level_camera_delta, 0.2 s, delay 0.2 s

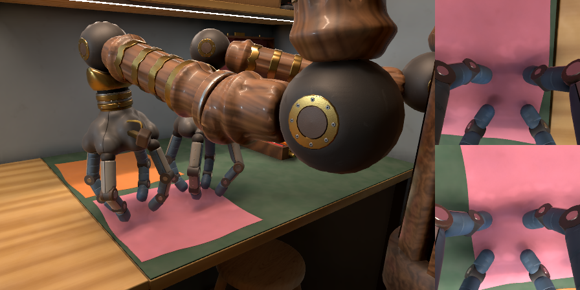R -26 293 690, -4 99 -11, -98 -2 19, 59, tips 0 -40 178, 39 0 178, 0 39 178, -40 0 179. L -150 292 600, 13 99 0, -18 2 -98, 59, tips 0 40 179, 39 0 178, 0 -39 178, -39 0 179. Base. Camera 324, 1 28 96, 100 -3 0

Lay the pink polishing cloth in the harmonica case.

R499506500500500500500t500500500i500500500m500500500r500500500 L499506499501501500501t500500500i500500500m500500500r501500500 B500500500
